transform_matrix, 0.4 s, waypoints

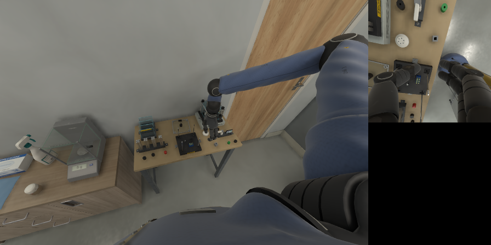R 592 -319 151, -7 -1 -100, -99 -15 7, 44, tips 0 -34 176, 15 32 178, -15 33 178. Base. Head -14 48. Camera 133 -28 857, 65 -16 -75, -25 -97 0
matrix: 0.146 -0.987 -0.073 0.592 -0.989 -0.146 -0.008 -0.319 -0.003 0.073 -0.997 0.151; gripper: 0.044; thumb: 0.000 -0.034 0.176; index: 0.015 0.032 0.178; middle: -0.015 0.033 0.178
base: 0.000 0.000 0.000
head: -0.250 0.838

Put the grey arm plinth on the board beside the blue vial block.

matrix: 0.222 -0.974 -0.051 0.577 -0.975 -0.222 -0.010 -0.394 -0.001 0.052 -0.999 0.062; middle: -0.015 0.032 0.178
head: -0.249 0.838
